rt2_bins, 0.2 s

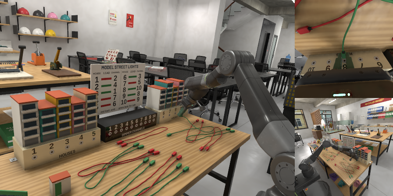R 726 -379 48, 51 0 -86, -1 100 0, 12. Base. Camera 49 663 466, 66 -71 -26, -71 -70 8

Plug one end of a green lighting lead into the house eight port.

0 130 128 128 128 128 128 255 128 128 128
